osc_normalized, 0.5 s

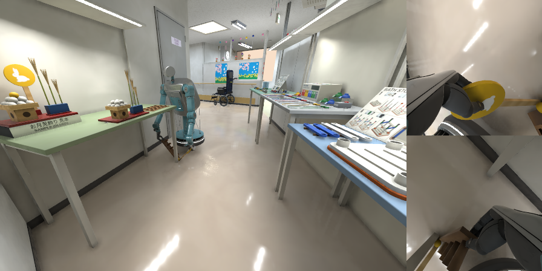R 408 -74 254, -27 76 -60, 17 -57 -80, 7, tips 12 32 124, 17 53 125, 3 55 125. L 273 308 195, -19 -76 -62, 54 -61 59, 3, tips 17 -34 124, 25 -51 125, 4 -54 125. Base. Camera 1408 1541 1036, -70 -62 -37, -66 75 -1

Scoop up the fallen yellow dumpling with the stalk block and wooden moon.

[-0.003, 0.001, 0.005, 0.000, 0.000, 0.000, 1.00, 0.000, 0.000, 0.000, 0.000, 0.000, -0.002, 0.000, 0.000, 0.000, 0.004, -0.001, 0.000, 0.000, 0.000, 0.000, 1.00, 0.000, 0.000, 0.000, 0.000, 0.000, 0.000, 0.000, 0.000, 0.000, 0.000, 0.000, 0.000]
